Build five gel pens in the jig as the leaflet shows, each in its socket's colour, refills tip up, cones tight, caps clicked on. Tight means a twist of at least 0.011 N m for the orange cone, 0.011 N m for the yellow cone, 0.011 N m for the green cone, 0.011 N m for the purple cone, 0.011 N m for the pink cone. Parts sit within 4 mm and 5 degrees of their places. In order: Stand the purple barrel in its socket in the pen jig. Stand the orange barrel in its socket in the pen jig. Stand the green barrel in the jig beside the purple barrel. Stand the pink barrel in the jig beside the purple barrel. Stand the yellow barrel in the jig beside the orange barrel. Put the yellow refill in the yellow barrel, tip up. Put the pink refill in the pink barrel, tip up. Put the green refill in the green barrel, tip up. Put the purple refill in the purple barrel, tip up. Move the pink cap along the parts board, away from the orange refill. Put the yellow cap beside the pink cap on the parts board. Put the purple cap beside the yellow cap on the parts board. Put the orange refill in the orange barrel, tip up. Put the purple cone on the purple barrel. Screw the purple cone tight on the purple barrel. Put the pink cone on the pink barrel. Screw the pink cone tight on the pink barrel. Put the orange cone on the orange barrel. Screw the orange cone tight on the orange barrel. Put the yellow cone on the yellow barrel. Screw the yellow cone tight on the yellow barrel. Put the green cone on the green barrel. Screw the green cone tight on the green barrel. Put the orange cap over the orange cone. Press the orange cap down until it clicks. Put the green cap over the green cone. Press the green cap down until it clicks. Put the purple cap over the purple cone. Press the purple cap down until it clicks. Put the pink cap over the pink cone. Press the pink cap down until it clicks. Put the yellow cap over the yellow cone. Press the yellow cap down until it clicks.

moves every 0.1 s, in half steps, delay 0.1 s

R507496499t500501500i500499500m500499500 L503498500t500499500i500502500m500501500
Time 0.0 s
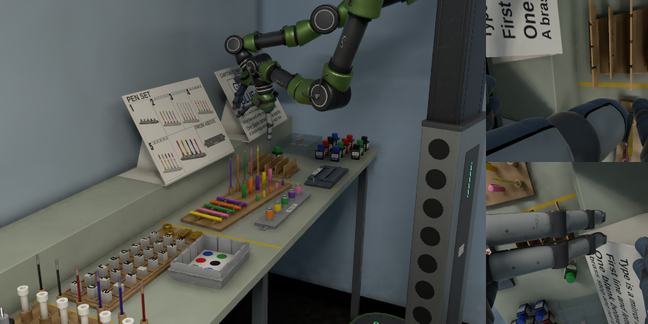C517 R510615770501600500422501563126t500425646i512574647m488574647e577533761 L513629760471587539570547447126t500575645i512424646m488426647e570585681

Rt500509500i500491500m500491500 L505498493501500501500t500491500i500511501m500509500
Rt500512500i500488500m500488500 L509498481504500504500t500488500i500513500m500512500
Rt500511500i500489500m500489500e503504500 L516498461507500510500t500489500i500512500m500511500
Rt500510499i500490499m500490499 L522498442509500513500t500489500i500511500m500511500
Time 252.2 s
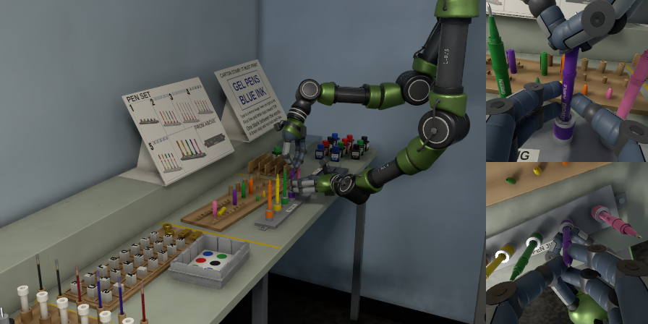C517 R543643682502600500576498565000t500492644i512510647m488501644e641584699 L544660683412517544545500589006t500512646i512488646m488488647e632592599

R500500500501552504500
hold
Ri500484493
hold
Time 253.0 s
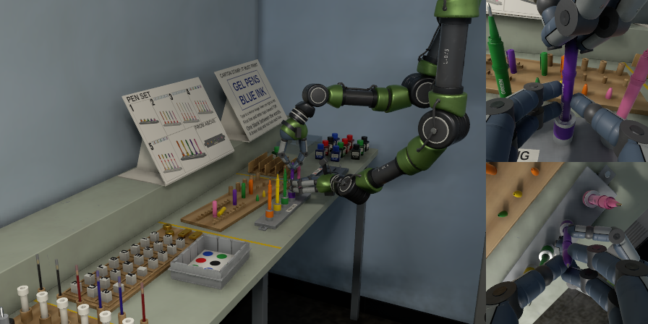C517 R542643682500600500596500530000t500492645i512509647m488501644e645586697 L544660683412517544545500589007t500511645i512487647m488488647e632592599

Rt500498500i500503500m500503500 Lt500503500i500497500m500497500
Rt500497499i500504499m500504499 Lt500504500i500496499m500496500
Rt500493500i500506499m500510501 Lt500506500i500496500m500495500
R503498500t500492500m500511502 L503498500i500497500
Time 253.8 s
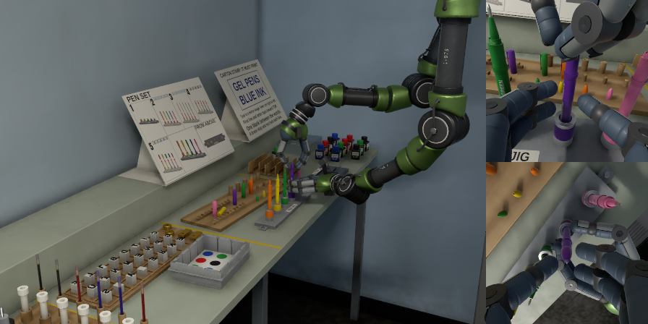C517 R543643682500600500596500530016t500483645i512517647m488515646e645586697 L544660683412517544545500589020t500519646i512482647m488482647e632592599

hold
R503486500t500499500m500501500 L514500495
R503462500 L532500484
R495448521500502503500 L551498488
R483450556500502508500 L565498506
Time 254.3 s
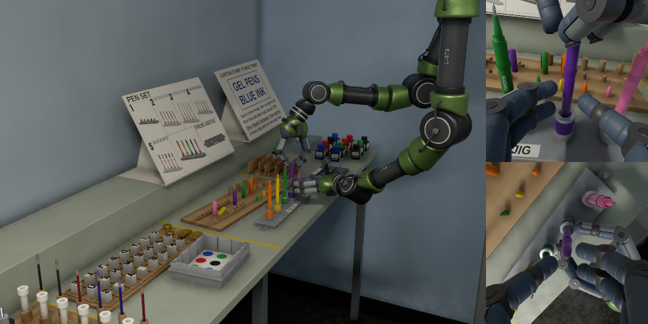C517 R542641682500600500596500530017t500482645i512517647m488516646e646586697 L545660682412517544545500589020t500519646i512482647m488482647e633592598

R470470595501504516500 L564496537
R461496623502502520500 L554498565
R461534626504500516500 L529498573
R464574612504496507500 L499500564497502500500
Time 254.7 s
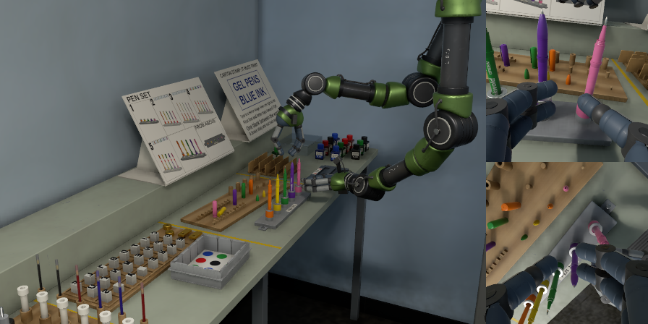C517 R537636697492600500596508528018t500482645i512517647m488516646e645586700 L556659688412517544545500589020t500519646i512482647m488482647e634591595

R474604581503492494500 L475500544
R484620547501490486500 L463500528
R493612520499490482500 L468498518
R498590504
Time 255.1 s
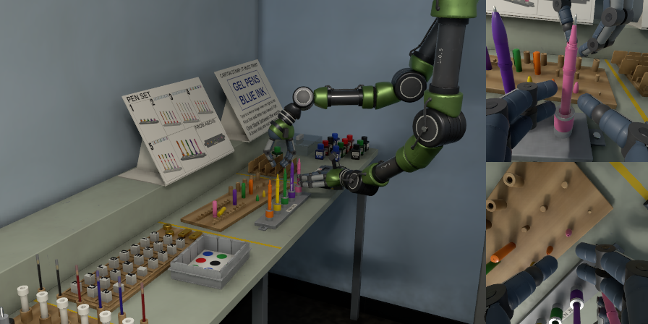C517 R532653711495600501595504532018t500482645i512517647m488516646e638583705 L552660696412518544545501589020t500519646i512482647m488482647e629592601

R503558500500498492500
R504530499500500497500
hold
hold
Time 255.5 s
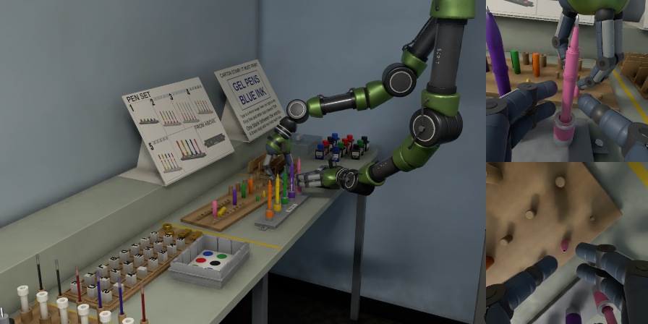C517 R532663711501600501594499534018t500482645i512517647m488516646e630579707 L551659697412518545545501589020t500519646i512482647m488482647e628592603

hold
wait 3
R499498499 L501500499
hold
hold
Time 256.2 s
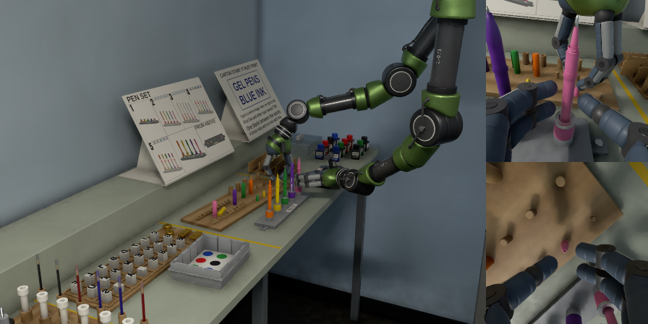C517 R532664711500600500594500534018t500482645i512517647m488516646e630578707 L551660697412518545545501589020t500519646i512482647m488482647e628592603

L500498500
hold
hold
hold
R503514500 L501498499503498500500
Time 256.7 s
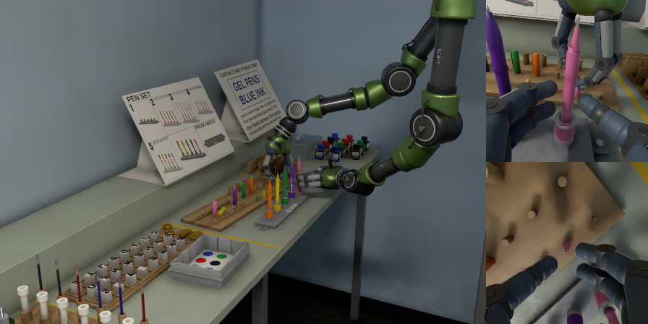C517 R532664711500600500594500534018t500482645i512517647m488516646e629578707 L550660697412518545545501589020t500519646i512482647m488482647e628592603

R503528500
R503538500 L501498501
R503536500 L501498501
R503524500
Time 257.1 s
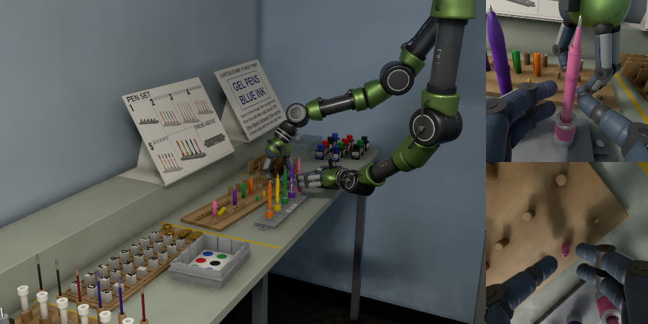C517 R532667711500600500594499534018t500482645i512517647m488516646e627577707 L550660696412517544545500589020t500519646i512482647m488482647e628592603

hold
hold
R501498499
hold
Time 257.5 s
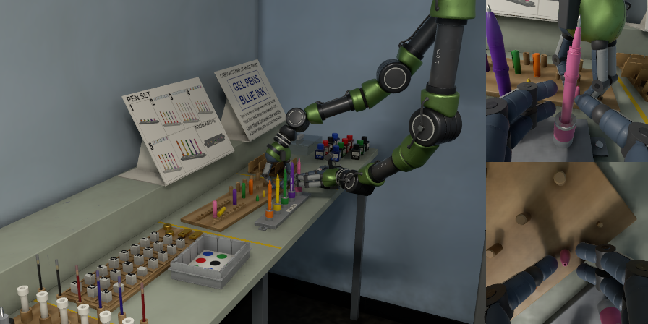C517 R532671711500600500594500534018t500482645i512517647m488516646e625576707 L550659697412517544545500589020t500519646i512482647m488482647e628592603

hold
hold
Rt500505500i500495500m500495500 Lt500495500i500505500m500506500
hold
Ri500495500 Lt500495500i500505500
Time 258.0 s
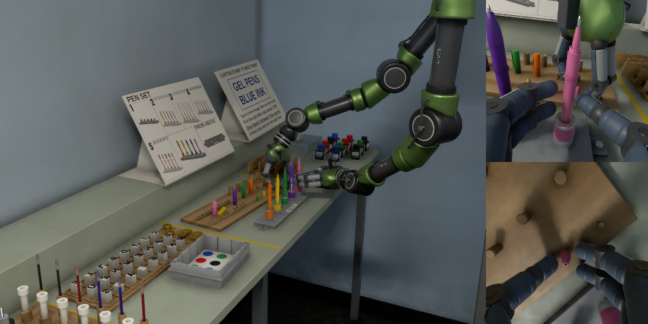C517 R532671711500600500594500534014t500484645i512515647m488515647e625576707 L550659697412517544545500589016t500517646i512484647m488484647e628592603

Rt500505500i500495500m500495500 Lt500495500i500506500m500506500
Rt500505500i500495500m500495500 Lt500495500i500505500m500506500
Rt500505500i500495500m500495500 Lt500497500i500506500m500506500
Rt500500499i500499500m500495500 Lt500497499i500502499m500503499
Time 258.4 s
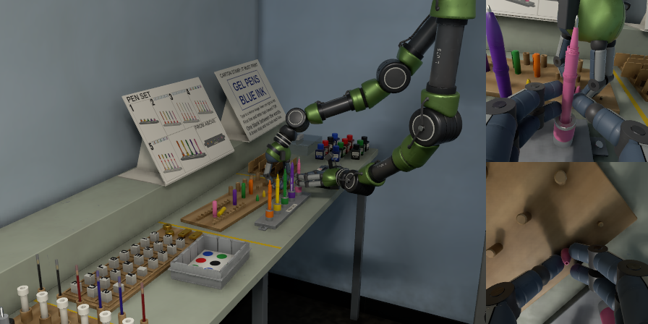C517 R532671711500600500594500534004t500489646i512510647m488509647e625576707 L550659697412517544545500589007t500513646i512488647m488489648e628592603

Rt500502499i500498499m500499500 Lm500502498
Ri500497498m500500499
Rt500503499
Ri500497499
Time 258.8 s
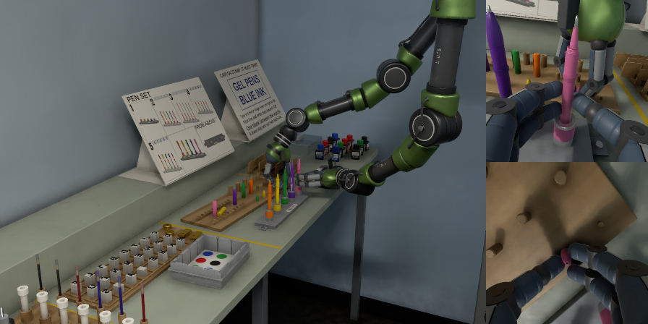C517 R532671711500600500594500534002t500489645i512510647m488507646e625576707 L550659697412517544545500589007t500513646i512488647m488489647e628592603

hold
R503490500
R503474500
R503460500
